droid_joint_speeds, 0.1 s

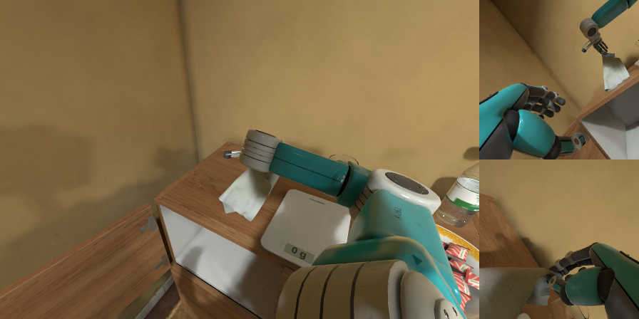R joints -40 68 53 117 16 -92 79, 249 -483 950, 9 -42 -90, 19 -89 43, 0, tips 10 31 79, 13 39 82, 3 40 82, -8 35 81, -18 36 72. L joints 45 50 -78 106 6 26 53, 290 -9 860, 8 -82 -56, -27 52 -81, 34, tips 10 -9 82, 14 -53 83, 2 -53 83, -8 -54 80, -18 -55 72. Torso joints 313. Head -60 33. Camera 91 -79 1223, 42 -73 -55, -87 -50 0

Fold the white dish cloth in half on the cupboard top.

[0.00, 0.00, 0.00, 0.00, 0.00, 0.00, 0.00, 1.00, 0.000, 0.000, 0.000, 0.000, 0.000, 0.000, 0.000, 0.000, 0.000, 0.000, 0.000, 0.000, 0.000, 0.000, 0.000, 0.00, 0.00, 0.00, 0.00, 0.00, 0.00, 0.00, 0.45, 0.000, 0.000, 0.000, 0.000, 0.000, 0.000, 0.000, 0.000, 0.000, 0.000, 0.000, 0.000, 0.000, 0.000, 0.000, 0.000, 0.00, 0.00]
